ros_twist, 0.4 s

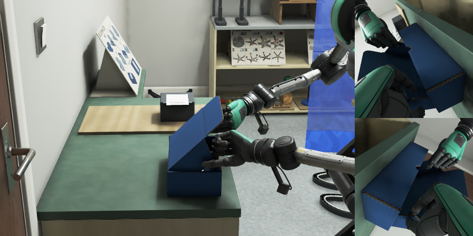R 500 -113 100, 97 -3 -26, 2 100 -1, 0, tips 16 38 123, 17 51 125, 6 45 63, -10 43 56, -22 42 51. L 509 104 99, 97 -2 -26, 2 100 0, 18, tips 15 -24 124, 15 -69 125, 7 -43 74, -10 -41 66, -21 -39 60. Base. Camera 592 1365 682, -1 -94 -35, -100 1 -1

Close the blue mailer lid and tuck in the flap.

right_twist: {linear: {x: 0.000, y: 0.000, z: 0.000}, angular: {x: 0.00, y: 0.00, z: 0.00}}
right_gripper: {position: 0.000}
right_thumb: {thumb_x: 0.000, thumb_y: 0.000, thumb_z: 0.000}
right_index: {index_x: 0.000, index_y: 0.000, index_z: 0.000}
right_middle: {middle_x: 0.000, middle_y: 0.000, middle_z: 0.000}
right_ring: {ring_x: 0.000, ring_y: 0.000, ring_z: 0.000}
right_little: {little_x: 0.000, little_y: 0.000, little_z: 0.000}
left_twist: {linear: {x: -0.081, y: 0.001, z: 0.025}, angular: {x: -0.05, y: 0.02, z: 0.02}}
left_gripper: {position: 0.017}
left_thumb: {thumb_x: 0.000, thumb_y: 0.000, thumb_z: 0.000}
left_index: {index_x: 0.000, index_y: 0.000, index_z: 0.000}
left_middle: {middle_x: 0.000, middle_y: 0.000, middle_z: 0.000}
left_ring: {ring_x: 0.000, ring_y: 0.000, ring_z: 0.000}
left_little: {little_x: 0.000, little_y: 0.000, little_z: 0.000}
cmd_vel: {linear: {x: 0.000, y: 0.000}, angular: {z: 0.000}}
